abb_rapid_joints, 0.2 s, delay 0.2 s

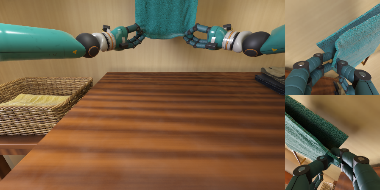R joints 85 56 -69 57 -141 -32 9, 793 -191 963, 73 67 12, 47 -37 -80, 0, tips 0 -7 147, 12 5 147, -12 7 148. L joints 83 37 -54 60 -141 -14 -8, 788 11 963, 72 -68 14, -47 -34 82, 0, tips 0 7 147, 12 -9 148, -12 -6 148. Torso joints 397. Base. Head 0 24. Camera 190 0 957, 91 0 -41, 0 -100 0
T_ROB_R: MoveAbsJ [85.3,56.0,-68.9,56.6,-141.5,-32.3,8.7], vmax, fine, tool0;
T_ROB_R: g_MoveTo 0.0;
T_ROB_R: Set_thumb [0.0,-6.8,146.6];
T_ROB_R: Set_index [11.5,4.5,147.2];
T_ROB_R: Set_middle [-11.5,6.8,148.4];
T_ROB_L: MoveAbsJ [83.3,36.7,-53.7,60.1,-140.8,-14.0,-8.1], vmax, fine, tool0;
T_ROB_L: g_MoveTo 0.0;
T_ROB_L: Set_thumb [0.0,6.8,147.2];
T_ROB_L: Set_index [11.5,-9.1,148.1];
T_ROB_L: Set_middle [-11.5,-6.4,148.0];
Set_torso [397.0];
Set_base [0.0,0.0,0.0];
Set_head [0.1,24.0];

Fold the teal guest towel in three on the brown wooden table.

T_ROB_R: MoveAbsJ [83.7,58.5,-67.2,62.3,-139.5,-28.6,7.7], vmax, fine, tool0;
T_ROB_R: Set_thumb [0.0,21.6,129.0];
T_ROB_R: Set_index [11.5,-16.6,135.7];
T_ROB_R: Set_middle [-11.5,-18.2,135.4];
T_ROB_L: MoveAbsJ [81.3,37.5,-51.1,64.4,-140.1,-10.9,-9.6], vmax, fine, tool0;
T_ROB_L: Set_thumb [0.0,-21.9,128.8];
T_ROB_L: Set_index [11.5,14.2,135.9];
T_ROB_L: Set_middle [-11.5,14.8,135.4];
